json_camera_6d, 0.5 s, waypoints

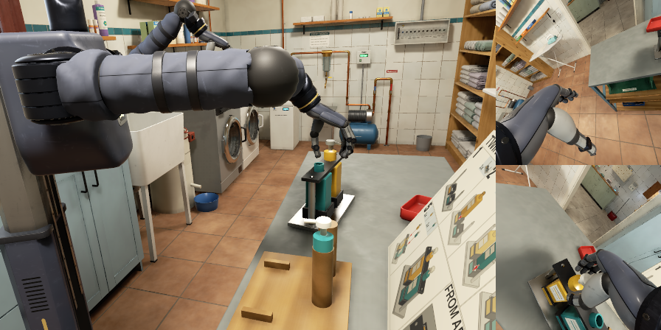R 213 -33 907, 5 95 32, 100 -5 -1, 47, tips 15 16 125, 21 78 125, 4 78 125, -13 79 122, -27 81 110. L -96 -341 1250, 5 95 32, -98 11 -18, 96, tips 15 12 123, 21 -106 124, 4 -106 125, -13 -107 122, -28 -104 102. Base. Camera 425, -5 -94 -32
{"right": {"position": [0.213, -0.033, 0.907], "rotation": [-0.004, -0.316, 0.949, 0.999, -0.049, -0.012], "gripper": 0.047, "thumb": [0.015, 0.016, 0.125], "index": [0.021, 0.078, 0.125], "middle": [0.004, 0.078, 0.125], "ring": [-0.013, 0.079, 0.122], "little": [-0.027, 0.081, 0.110]}, "left": {"position": [-0.096, -0.341, 1.250], "rotation": [0.205, 0.307, -0.929, -0.978, 0.111, -0.179], "gripper": 0.096, "thumb": [0.015, 0.012, 0.123], "index": [0.021, -0.106, 0.124], "middle": [0.004, -0.106, 0.125], "ring": [-0.013, -0.107, 0.122], "little": [-0.028, -0.104, 0.102]}, "base": [0.000, 0.000, 0.000]}

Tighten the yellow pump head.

{"right": {"position": [0.212, -0.033, 0.905], "rotation": [-0.774, -0.166, 0.611, 0.631, -0.280, 0.723], "gripper": 0.047, "thumb": [0.015, 0.015, 0.125], "index": [0.021, 0.078, 0.125], "middle": [0.004, 0.077, 0.125], "ring": [-0.013, 0.079, 0.122], "little": [-0.027, 0.081, 0.110]}, "left": {"position": [-0.097, -0.340, 1.249], "rotation": [0.205, 0.308, -0.929, -0.978, 0.111, -0.179], "gripper": 0.096, "thumb": [0.015, 0.012, 0.123], "index": [0.021, -0.106, 0.124], "middle": [0.004, -0.106, 0.125], "ring": [-0.013, -0.107, 0.122], "little": [-0.028, -0.104, 0.102]}, "base": [0.000, 0.000, 0.000]}
